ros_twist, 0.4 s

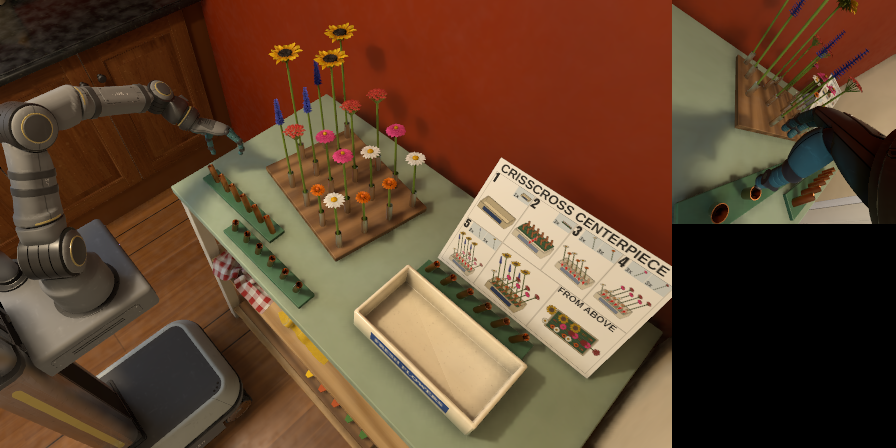R 531 76 128, 7 -19 -98, 66 -73 19, 69, tips 13 -1 105, 18 81 106, 4 80 105. Base. Camera 158 -781 1017, 39 43 -81, 74 -67 -1

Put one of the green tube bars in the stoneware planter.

twist: {linear: {x: 0.037, y: -0.087, z: -0.010}, angular: {x: 0.12, y: 0.12, z: 0.66}}
gripper: {position: 0.065}
thumb: {thumb_x: 0.000, thumb_y: -0.005, thumb_z: -0.001}
index: {index_x: 0.000, index_y: -0.009, index_z: -0.002}
middle: {middle_x: 0.000, middle_y: 0.002, middle_z: 0.000}
cmd_vel: {linear: {x: 0.000, y: 0.000}, angular: {z: 0.000}}
